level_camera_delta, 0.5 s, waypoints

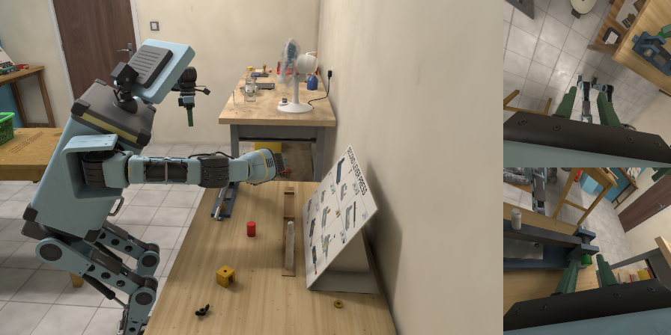R -56 673 1346, -65 50 57, 7 -71 70, 34. L -276 522 1563, 3 98 -19, 17 -19 -97, 39. Base. Camera 732, 0 43 90, 100 1 0

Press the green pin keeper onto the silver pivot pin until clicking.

R514487487500496492542 B500500500
